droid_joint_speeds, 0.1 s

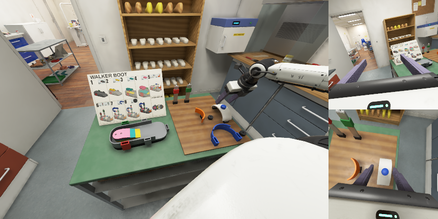R joints 64 108 -74 100 -92 57 20, 366 -642 122, 36 -16 -92, -42 -91 -1, 72. L joints -11 33 70 129 -71 80 -31, 363 392 361, 85 -52 -7, -52 -85 -6, 128. Torso joints 389. Base. Head -35 42. Camera 138 -48 525, 61 -42 -67, -57 -82 0

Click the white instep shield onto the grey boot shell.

[0.00, 0.07, -0.07, -0.01, 0.06, -0.10, -0.10, 0.44, 0.00, 0.00, 0.00, 0.00, 0.00, 0.00, 0.00, 0.00, 0.000, 0.000, 0.000, 0.00, 0.00, 0.00]
